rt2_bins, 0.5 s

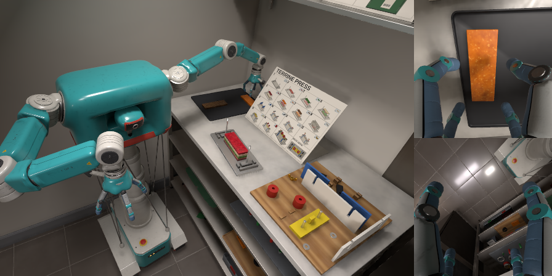R 454 -167 182, 0 0 -100, 0 100 0, 126, tips 0 -73 123, 72 0 123, 0 72 123, -72 0 123. L 11 852 86, 0 0 -100, 53 -85 0, 84, tips 0 49 123, 49 0 123, 0 -48 123, -48 0 123. Base. Camera 978 -273 831, -61 49 -62, 59 81 6

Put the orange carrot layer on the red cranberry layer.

0 128 128 128 128 128 128 0 128 128 128 128 128 128 128 128 128 128 128 128 127 127 100 128 128 128 84 128 128 128 128 128 128 128 128 128 128 128 128 128 128 128
